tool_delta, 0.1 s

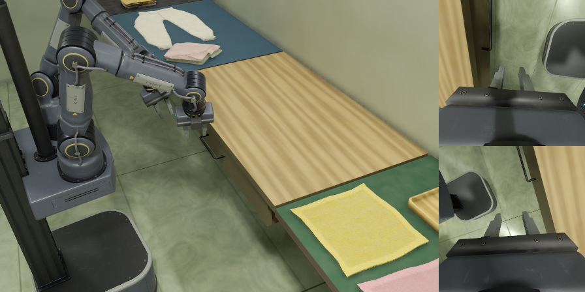R -104 764 1133, -6 93 36, 99 0 17, 45. L -229 834 1372, 23 97 10, -87 25 -43, 30. Base. Camera 1032, -2 59 81, 100 4 0

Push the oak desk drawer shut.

R500500500 L483507480491500502500 B500500500
